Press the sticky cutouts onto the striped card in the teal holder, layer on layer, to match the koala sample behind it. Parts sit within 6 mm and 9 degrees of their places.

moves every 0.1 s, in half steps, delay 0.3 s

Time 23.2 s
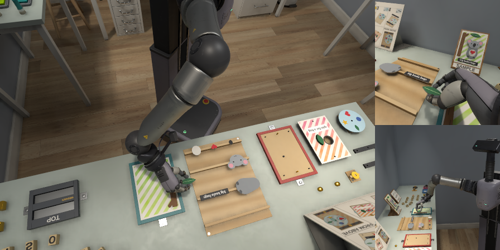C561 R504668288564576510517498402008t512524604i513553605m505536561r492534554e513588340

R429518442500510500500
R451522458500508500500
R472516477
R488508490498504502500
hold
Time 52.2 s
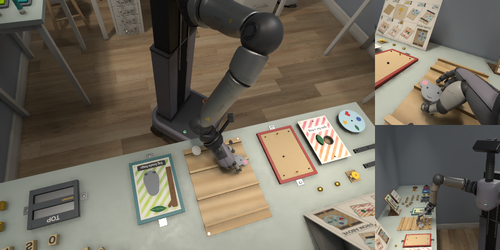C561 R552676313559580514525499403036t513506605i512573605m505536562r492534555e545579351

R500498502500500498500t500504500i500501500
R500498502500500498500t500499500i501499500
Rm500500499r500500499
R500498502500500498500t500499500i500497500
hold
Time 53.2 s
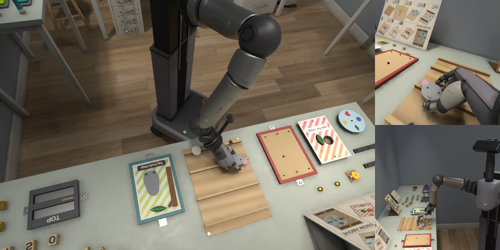C561 R552677312560579515525499403029t513511605i513568606m505536561r492534555e544579350

R431468475
R401470464
R378474455
R370478452
R369482452
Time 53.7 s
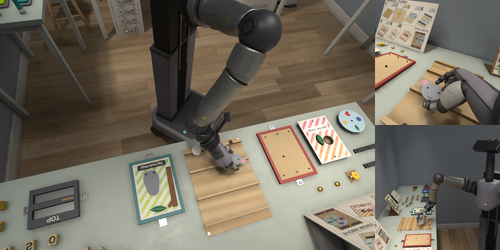C561 R545671310560579514525499403029t513511605i513568606m505536561r492534554e541577349

R369486452
R369488452
R368494454
R370498454
R372502454
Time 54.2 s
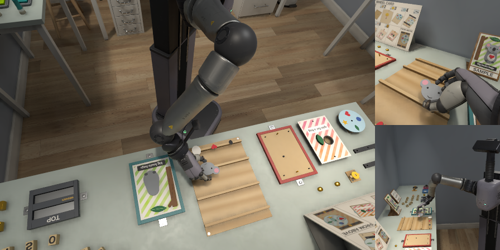C561 R518667299560578515525499403029t513511605i513568606m505536561r492534554e525583342

R376504455
R384510457
R408516467
R435520476498502502500
R466514488
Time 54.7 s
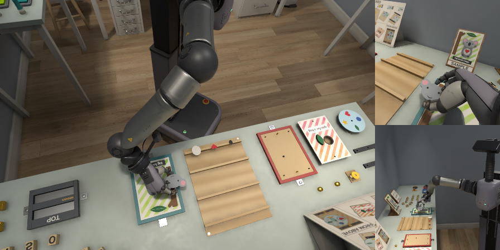C561 R494668290560578515525499403029t513511605i513568606m505536561r492534554e509591340

Rt499502500
hold
hold
Rt500501500i500498500
hold
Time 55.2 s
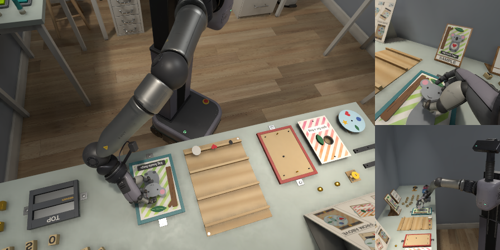C561 R481671285560579514524499403029t512511605i513568606m505536561r492534554e495599341

hold
hold
R504498501
Rt501501500
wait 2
R502510502
R502520500
R502524500
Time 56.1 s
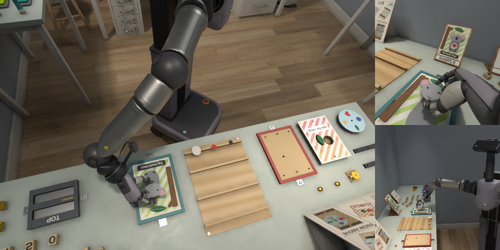C561 R481671285560579514524499403028t513511605i512567606m505536561r492534554e495599341

R502520500
R502514502
R502508502i500499500
Rt500501500
Rt500499500i500501500
